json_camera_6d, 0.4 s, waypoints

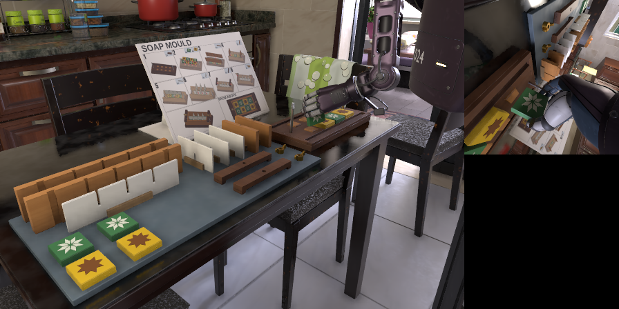R 235 -125 1015, -30 10 95, -89 34 -31, 49, tips 13 9 105, 18 70 105, 3 71 105, -10 65 102, -23 66 92. Base. Camera 1166, -1 -91 -42
{"arm": {"position": [0.235, -0.125, 1.015], "rotation": [0.352, 0.936, 0.015, -0.887, 0.339, -0.312], "gripper": 0.049, "thumb": [0.013, 0.009, 0.105], "index": [0.018, 0.070, 0.105], "middle": [0.003, 0.071, 0.105], "ring": [-0.010, 0.065, 0.102], "little": [-0.023, 0.066, 0.092]}, "base": [0.000, 0.000, 0.000]}

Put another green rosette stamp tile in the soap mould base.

{"arm": {"position": [0.236, -0.126, 1.018], "rotation": [0.266, 0.954, -0.135, -0.960, 0.250, -0.127], "gripper": 0.034, "thumb": [0.014, 0.023, 0.103], "index": [0.017, 0.061, 0.104], "middle": [0.004, 0.067, 0.105], "ring": [-0.010, 0.065, 0.102], "little": [-0.023, 0.066, 0.092]}, "base": [0.000, 0.000, 0.000]}
